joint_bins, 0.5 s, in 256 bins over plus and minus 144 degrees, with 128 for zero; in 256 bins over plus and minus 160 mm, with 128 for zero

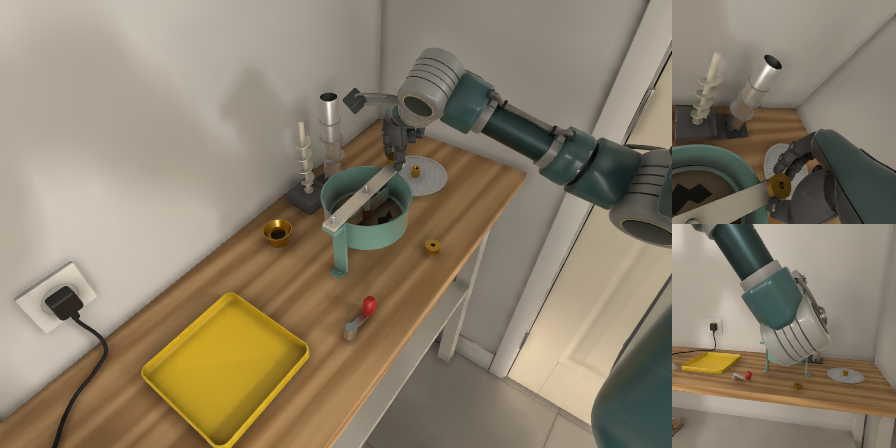R joints 13 30 -14 105 3 -87 54, 533 -288 155, 1 0 -100, 79 -61 1, 24, tips 14 27 125, 24 66 126, 6 66 126, -10 40 66, -21 39 59. Torso joints 900. Base. Camera 122 220 640, 53 -46 -71, -69 -73 -4

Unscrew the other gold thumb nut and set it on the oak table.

128 128 128 128 127 128 129 19 129 135 125 127 124 127 128 125 126 128 128 124 129 129 125 128 128 128 128
